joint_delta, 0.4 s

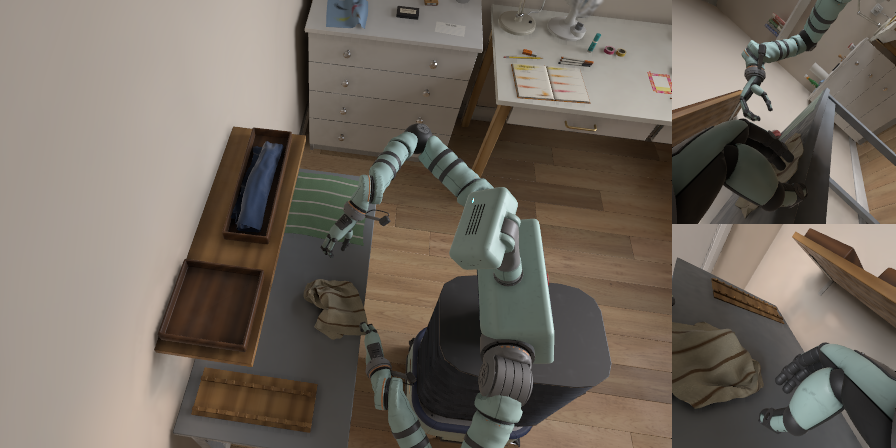R joints 95 74 -54 119 100 -64 51, 554 -91 906, 4 21 -98, 74 65 17, 30, tips 13 18 105, 17 61 105, 3 60 105. L joints 27 59 -8 137 98 -48 -8, 444 111 810, 22 -53 -82, -32 75 -58, 26, tips 13 -20 104, 18 -58 105, 3 -58 105. Torso joints 85. Base. Camera 522 623 2111, 3 -55 -83, -99 -11 4

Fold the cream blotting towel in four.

R500500500500500500501501t500500500i500500500m500500500 L539476460499443497548501t499500500i500500500m500500500 B500500500
